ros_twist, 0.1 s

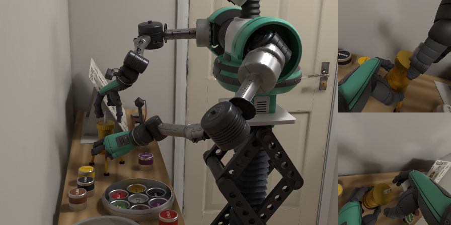R 469 -9 177, 1 0 -100, 73 -69 0, 70, tips 15 4 125, 24 89 126, 7 89 126, -10 41 64, -21 39 59. L 478 14 73, 28 -76 -58, -93 -38 4, 58, tips 16 -13 124, 24 -84 126, 6 -89 125, -10 -43 56, -22 -41 51. Base. Camera 461 1424 633, -13 -95 -30, -99 13 2

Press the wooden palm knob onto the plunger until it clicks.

right_twist: {linear: {x: -0.114, y: -0.192, z: -0.034}, angular: {x: 0.01, y: 0.03, z: -0.23}}
right_gripper: {position: 0.069}
right_thumb: {thumb_x: 0.000, thumb_y: 0.011, thumb_z: 0.000}
right_index: {index_x: 0.000, index_y: 0.000, index_z: 0.000}
right_middle: {middle_x: -0.005, middle_y: -0.010, middle_z: 0.000}
right_ring: {ring_x: 0.000, ring_y: -0.004, ring_z: 0.009}
right_little: {little_x: 0.000, little_y: 0.000, little_z: 0.000}
left_twist: {linear: {x: 0.000, y: 0.000, z: 0.000}, angular: {x: 0.00, y: 0.00, z: 0.00}}
left_gripper: {position: 0.044}
left_thumb: {thumb_x: 0.000, thumb_y: 0.000, thumb_z: 0.000}
left_index: {index_x: 0.000, index_y: 0.000, index_z: 0.000}
left_middle: {middle_x: 0.000, middle_y: 0.000, middle_z: 0.000}
left_ring: {ring_x: 0.000, ring_y: 0.000, ring_z: 0.000}
left_little: {little_x: 0.000, little_y: 0.000, little_z: 0.000}
cmd_vel: {linear: {x: 0.000, y: 0.000}, angular: {z: 0.00}}
